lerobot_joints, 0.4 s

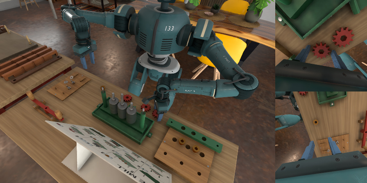R joints 101 79 -88 132 -79 98 -26, 319 -298 988, 0 1 -100, 99 -16 0, 46. L joints 82 40 -103 121 75 -78 24, 349 126 816, 0 0 -100, -87 -50 0, 70. Torso joints 358. Base. Camera 846 181 1475, -66 -24 -72, -38 92 5
{"right_j1.pos": 101.3, "right_j2.pos": 78.5, "right_j3.pos": -87.8, "right_j4.pos": 132.1, "right_j5.pos": -79.3, "right_j6.pos": 97.9, "right_j7.pos": -26.1, "right_grip.pos": 42, "left_j1.pos": 81.9, "left_j2.pos": 40.0, "left_j3.pos": -103.1, "left_j4.pos": 121.3, "left_j5.pos": 74.9, "left_j6.pos": -78.0, "left_j7.pos": 23.6, "left_grip.pos": 64, "t1.pos": 357.6, "forward.pos": 0.0, "left.pos": 0.0, "turn_left.pos": 0.0}

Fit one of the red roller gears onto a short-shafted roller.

{"right_j1.pos": 101.3, "right_j2.pos": 78.5, "right_j3.pos": -87.8, "right_j4.pos": 132.1, "right_j5.pos": -79.3, "right_j6.pos": 97.9, "right_j7.pos": -26.1, "right_grip.pos": 42, "left_j1.pos": 81.6, "left_j2.pos": 39.9, "left_j3.pos": -103.2, "left_j4.pos": 121.1, "left_j5.pos": 74.6, "left_j6.pos": -77.8, "left_j7.pos": 23.3, "left_grip.pos": 64, "t1.pos": 357.7, "forward.pos": -0.1, "left.pos": -0.2, "turn_left.pos": 0.0}
